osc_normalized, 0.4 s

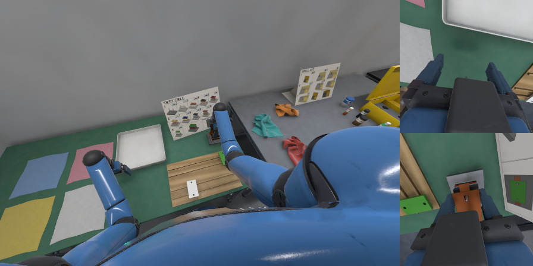R 598 -279 895, 1 8 -100, 100 -7 0, 56. L 465 336 907, 0 0 -100, -1 -100 0, 94. Base. Head -17 54. Camera 100 -22 1657, 55 -17 -81, -30 -95 0

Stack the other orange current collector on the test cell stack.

[0.003, 0.000, -0.044, 0.000, 0.000, 0.000, -0.12, 0.000, 0.000, 0.000, 0.000, 0.000, 0.000, -1.00, 0.000, 0.000, 0.000, 0.000, 0.000]
